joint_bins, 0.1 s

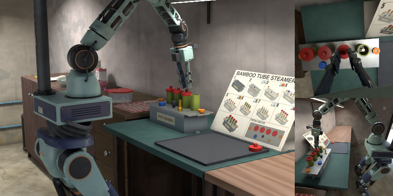R joints 14 36 34 93 -28 46 22, 605 98 987, 20 3 -98, 15 -99 0, 25. Torso joints 374. Base. Camera -650 -1540 1283, 53 83 -17, 84 -54 -1

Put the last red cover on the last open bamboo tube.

134 125 130 128 131 130 122 47 128 128 128 128
